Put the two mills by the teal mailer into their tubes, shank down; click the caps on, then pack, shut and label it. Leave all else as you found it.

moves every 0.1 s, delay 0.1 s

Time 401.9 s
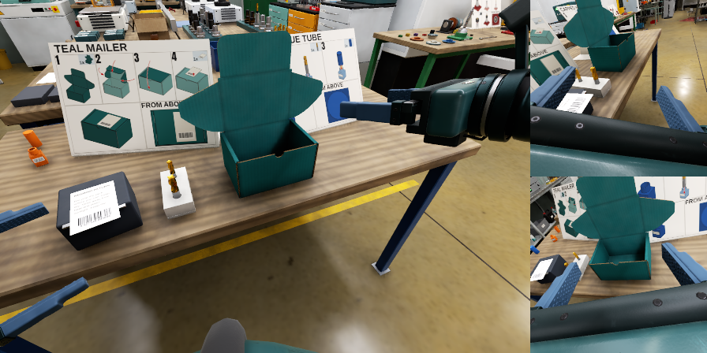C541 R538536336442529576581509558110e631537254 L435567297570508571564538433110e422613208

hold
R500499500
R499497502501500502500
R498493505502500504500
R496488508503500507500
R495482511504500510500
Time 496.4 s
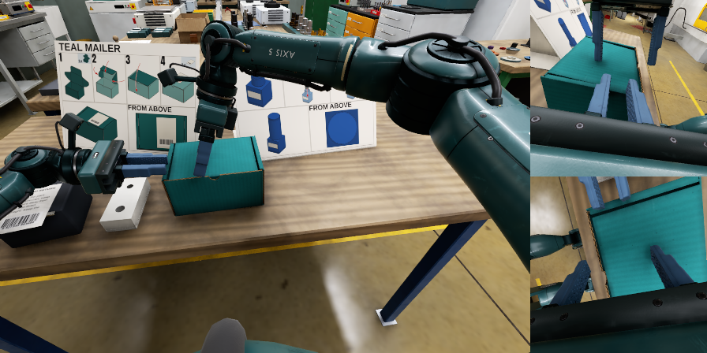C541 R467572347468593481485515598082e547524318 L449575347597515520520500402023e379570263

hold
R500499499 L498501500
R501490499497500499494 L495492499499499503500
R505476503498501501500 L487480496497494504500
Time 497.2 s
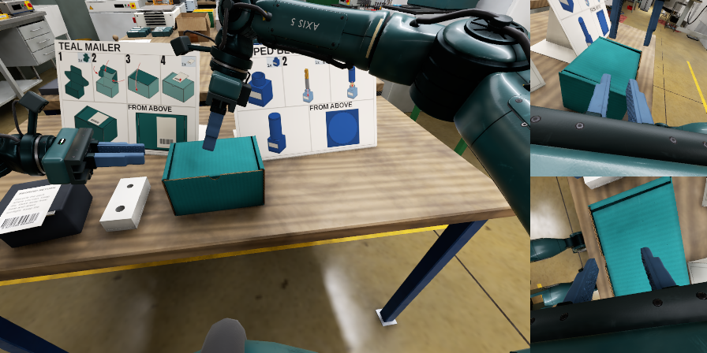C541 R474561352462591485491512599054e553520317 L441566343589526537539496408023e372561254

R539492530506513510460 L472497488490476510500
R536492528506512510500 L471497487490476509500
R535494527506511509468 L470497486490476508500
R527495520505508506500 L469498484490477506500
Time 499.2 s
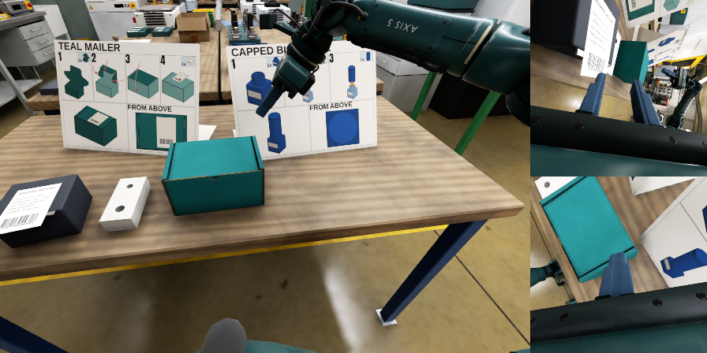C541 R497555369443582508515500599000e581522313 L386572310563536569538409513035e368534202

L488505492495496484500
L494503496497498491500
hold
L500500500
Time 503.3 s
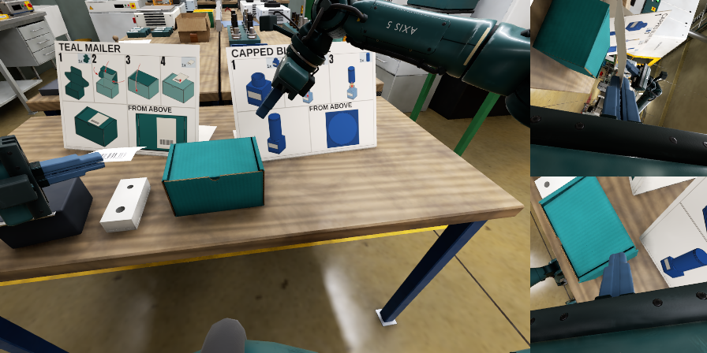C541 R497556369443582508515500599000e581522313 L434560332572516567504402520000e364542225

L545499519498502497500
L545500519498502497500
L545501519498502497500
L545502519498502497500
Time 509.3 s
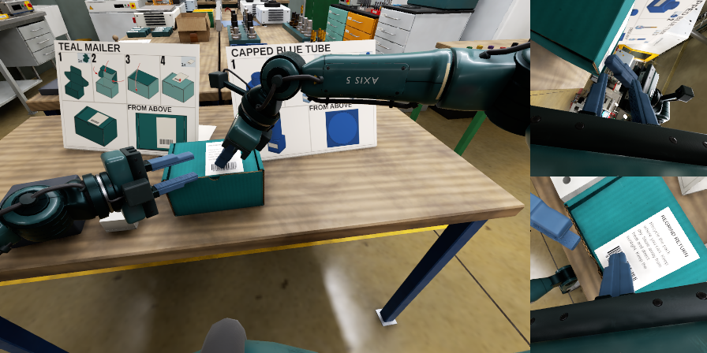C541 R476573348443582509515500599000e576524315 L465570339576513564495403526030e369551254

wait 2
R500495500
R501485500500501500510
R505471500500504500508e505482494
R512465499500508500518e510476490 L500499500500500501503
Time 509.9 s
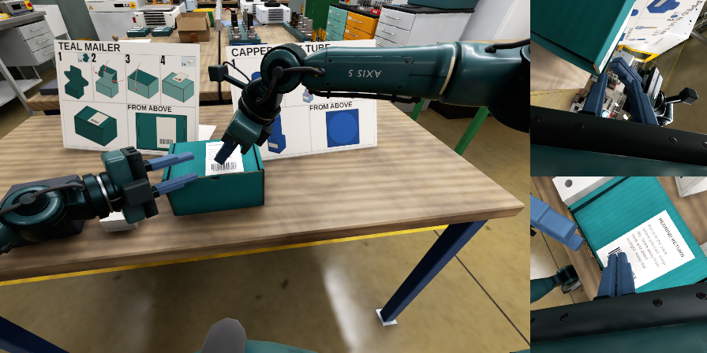C541 R477568348444582510517500598006e577521314 L465570339576513564495404526030e369551254

R517470499500511500500 L498498500500498503500
R521481499500513500500 L496496500500495506500
R523486499500514500515e510492493 L493494500499493508500e500457504
R524486498500514500500e519487486 L491493501499491510500e502455502
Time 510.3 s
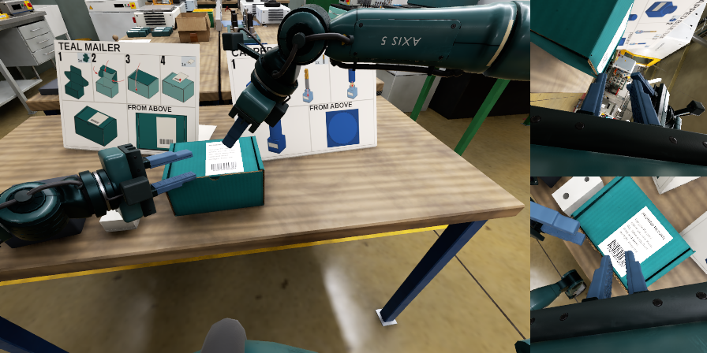C541 R484558348446582519532500595022e582514310 L464568339572517567499403526033e369543255

R525486498500515500516 L489494501499490511505
R527484498500517500500 L487493501499489513500
R528484498500517500511 L486491501499489514503
R526485498500516500500 L485490501499488515500e512457498
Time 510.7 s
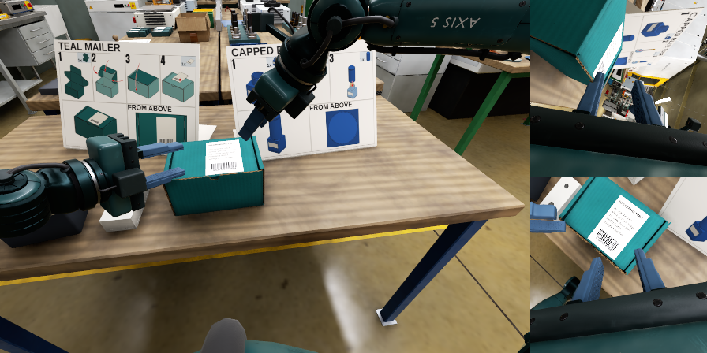C541 R495552346451582531553500585047e590508303 L459565340558529576511405528041e371525256

R521488499500513500500 L486490500498488514503e512465498
R512493500500507500500 L485491500498488514500e513468499
R505498500 L485490501499488514504e514471500
L486490501499488514500e514475501
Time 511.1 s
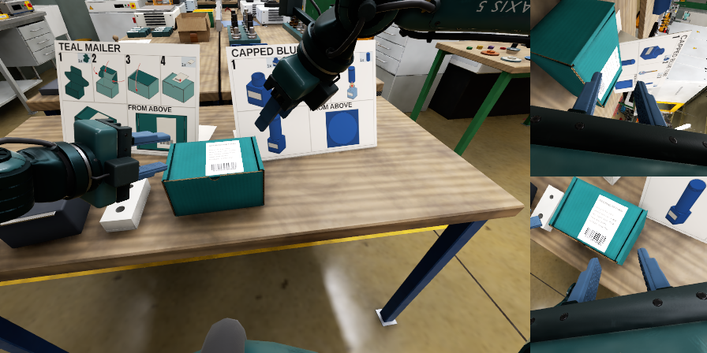C541 R502548346456582538565500576050e596505298 L452560340534541585527410533048e377506255

L486490500499488514500e514479502
L486490499499489513500e511484502
L488491499499490511500e509488503
L493494499499493507500e506494503
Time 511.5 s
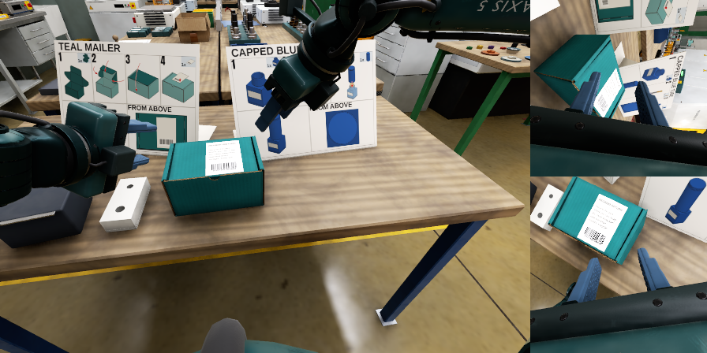C541 R502548346456582537565500576050e596505298 L446556340512547588538416540048e382499255

L498498500500497503503e503498502
hold
hold
L500500500
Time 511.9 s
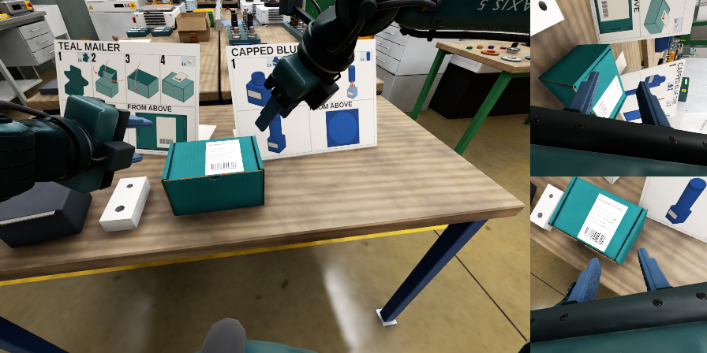C541 R502548346456582537565500576050e596505298 L445555339508547588539417541051e382498256

hold
hold
hold
hold
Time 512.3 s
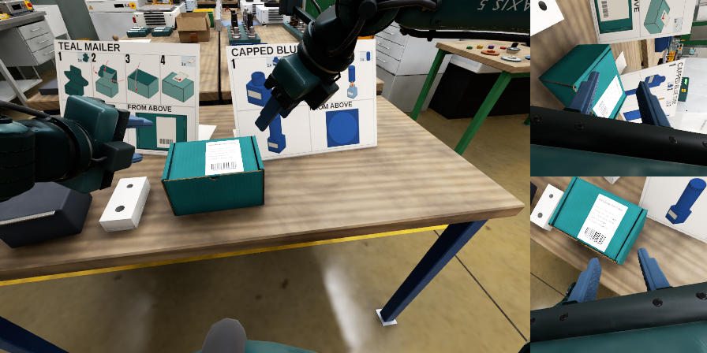C541 R502548346456582537565500576050e596505298 L445555339508547588539417541051e382498256

hold
hold
hold
hold
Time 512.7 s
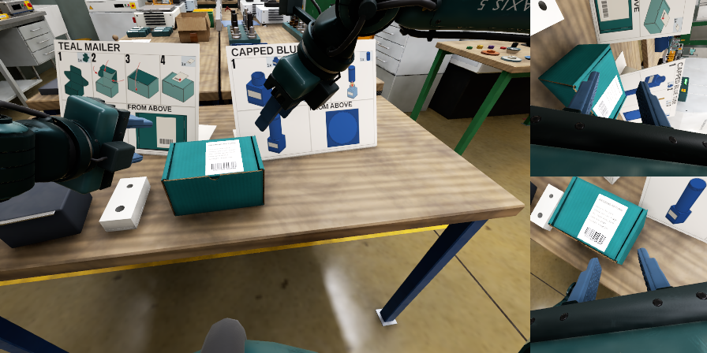C541 R502548346456582537565500576050e596505298 L445555339508547588539417541051e382498256

done
